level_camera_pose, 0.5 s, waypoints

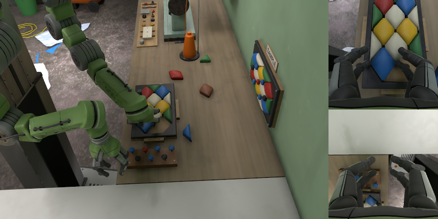R -222 834 624, 10 100 -1, -100 10 0, 34, tips 18 -25 146, 18 25 147, -18 25 147, -18 -25 147. L -137 872 901, -1 79 62, 100 0 1, 67, tips 18 41 146, 18 -41 147, -18 -40 146, -18 40 147. Base. Camera 1704, -4 68 73, 100 6 0
R445709406510600499400510500034t500500500i500500500m500500500r500500500 L466718475499579562600500501067t500500500i500500500m500500500r500500500 B500500500

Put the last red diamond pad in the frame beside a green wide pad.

Rm500499499 L467715477499579561600499503068t500502500i500498500m500496501r500504500
